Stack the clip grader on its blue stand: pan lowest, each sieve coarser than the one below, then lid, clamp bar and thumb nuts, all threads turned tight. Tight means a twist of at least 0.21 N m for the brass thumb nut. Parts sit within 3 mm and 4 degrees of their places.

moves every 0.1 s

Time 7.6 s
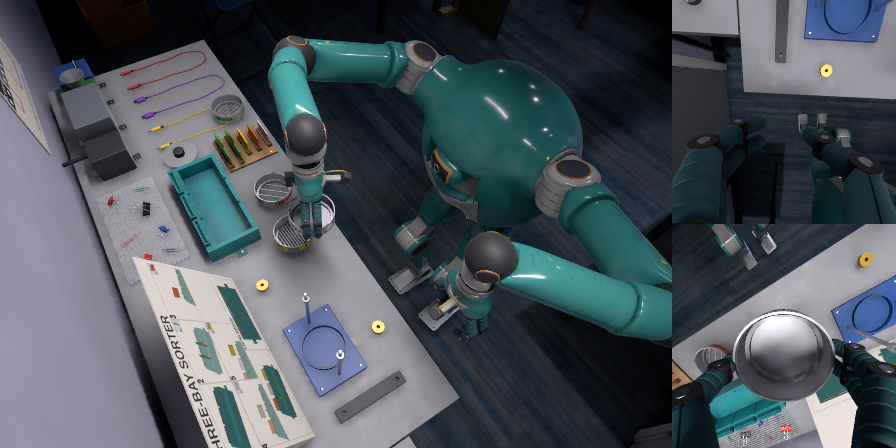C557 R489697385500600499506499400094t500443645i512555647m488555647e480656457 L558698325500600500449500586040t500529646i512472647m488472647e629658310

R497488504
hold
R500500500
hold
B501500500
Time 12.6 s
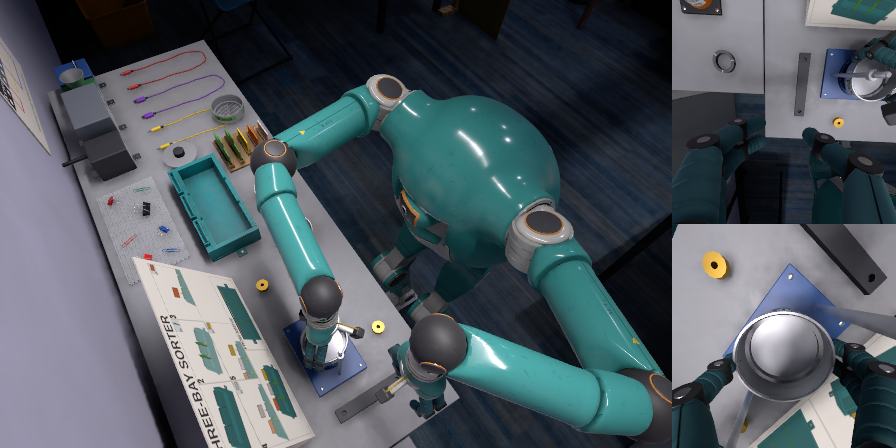C557 R496735325500600500470500404094t500443645i512555647m488555647e472672395 L535698294500600500450500586040t500529646i512472647m488472647e606658278

R500504500
hold
hold
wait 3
R500504501
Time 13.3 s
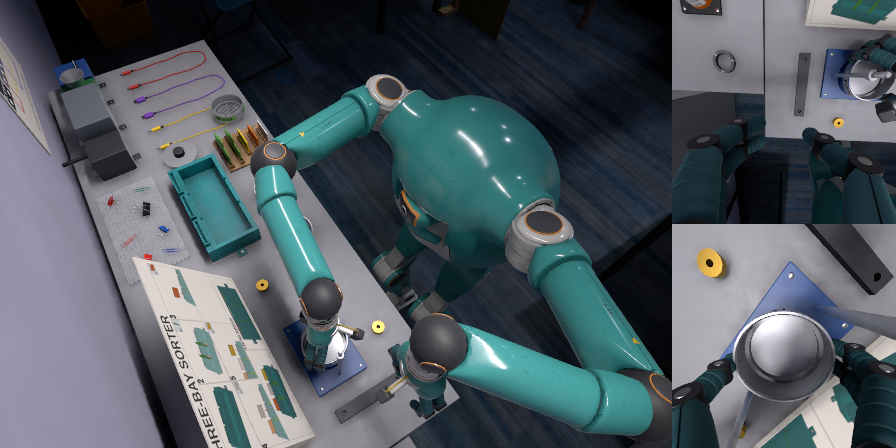C557 R496736325500600500471500404094t500443645i512555647m488555647e472672395 L535698294500600500450500586040t500529646i512472647m488472647e606658278

R499508501
R499510501
R499508500
R500508500
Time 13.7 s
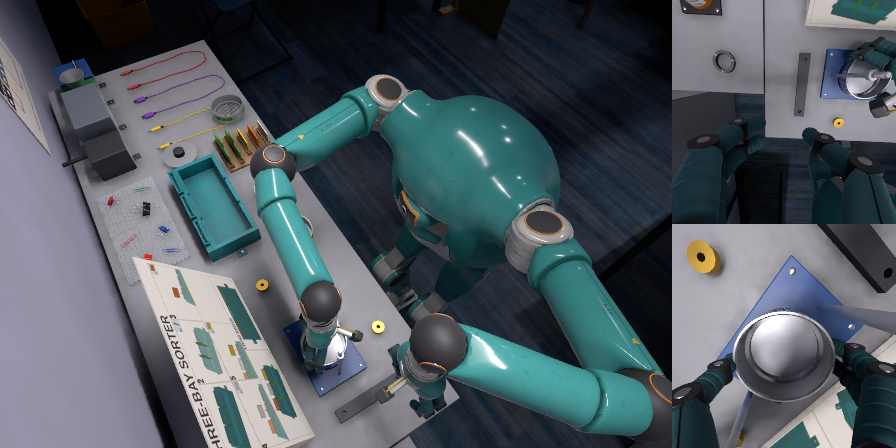C557 R496740325500600500471500404094t500443645i512555647m488555647e471674395 L535698294500600500450500586040t500529646i512472647m488472647e606658278

R500507500
hold
R500503501
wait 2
Rt500507501i500494501m500494501
R500502500t500499500i500499500m500499500
Rt500498500i500501500m500501500
